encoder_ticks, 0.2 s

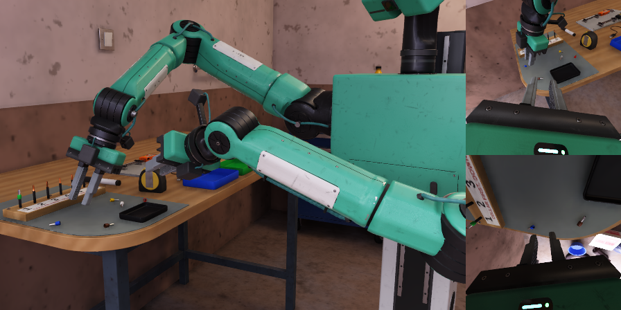R joints -18 121 1 108 -88 48 6, 559 -548 905, 37 -17 -91, -35 89 -31, 22. L joints 72 -7 -66 81 -96 47 -40, 517 -351 988, -6 -91 -41, -91 22 -34, 22. Torso joints 503. Camera 1104 266 1179, -79 -59 -19, -60 80 0
1844,3420,2054,3276,1051,2593,2112,22,2868,1964,1292,2968,955,2587,1594,22,503

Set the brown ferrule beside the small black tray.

1876,3391,2038,3336,1024,2550,2358,22,2869,1964,1292,2967,954,2587,1594,22,503
